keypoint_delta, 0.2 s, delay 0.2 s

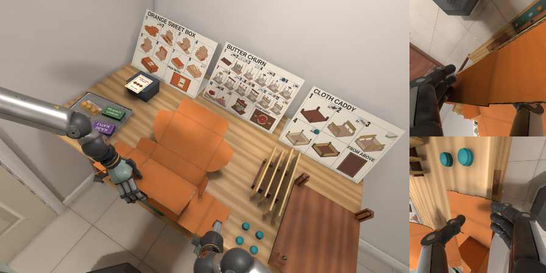R 171 784 173, 20 84 51, -34 55 -76, 46, tips 0 -33 145, 23 32 147, 0 31 147, -23 32 147. L -97 793 331, 53 83 -17, -12 27 95, 82, tips 0 50 144, 23 -49 147, 0 -49 147, -23 -55 146. Base. Camera 828, 15 79 59, 98 -19 0

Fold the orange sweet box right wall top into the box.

R503531514520501492505504490t500500500i500500500m500500500r500500500 L499511501496504495500493490t500501500i500500500m500500500r500503501 B500500500
